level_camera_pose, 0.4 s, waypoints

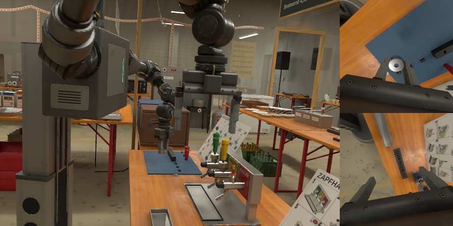R 86 117 623, 0 100 0, 100 0 8, 110. L -9 417 1459, 0 100 0, 61 0 79, 34. Base. Camera 1287, 1 15 99, 100 -7 0
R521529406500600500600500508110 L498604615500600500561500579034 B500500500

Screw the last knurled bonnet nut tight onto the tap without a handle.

L510595579500600500561500579026
